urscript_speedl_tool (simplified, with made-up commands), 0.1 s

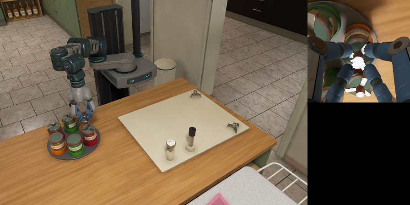R -319 740 934, 2 100 -3, 91 -3 -41, 32, tips 0 -26 157, 25 0 157, 0 25 157, -25 0 157. Base. Camera 847, 0 58 81, 100 0 0

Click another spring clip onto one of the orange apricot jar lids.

speedl(in_tool([0.014, 0.018, -0.081, 0.00, 0.00, 0.00]), a=5)
rq_move(203)
set_thumb([0.000, 0.000, 0.000])
set_index([0.000, 0.000, 0.000])
set_middle([0.000, 0.000, 0.000])
set_ring([0.000, 0.000, 0.000])
set_base([0.000, 0.000, 0.00])
